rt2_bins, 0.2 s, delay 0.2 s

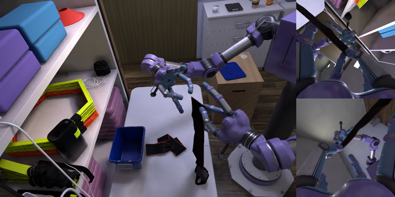R 678 -189 535, 0 100 -9, -100 0 1, 32, tips 0 -26 179, 146 0 158, 0 26 179, -140 0 163. L 680 -58 545, 1 -100 -9, 100 1 0, 0, tips 0 10 182, 115 0 177, 1 -8 183, -116 0 177. Camera 1078 303 1140, -30 -66 -69, -83 54 -15

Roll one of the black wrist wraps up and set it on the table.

0 128 128 128 128 128 128 213 128 128 128 128 128 128 128 128 128 128 128 128 128 128 128 128 128 128 255 128 128 128 128 128 128 128 128 128 128 128 128
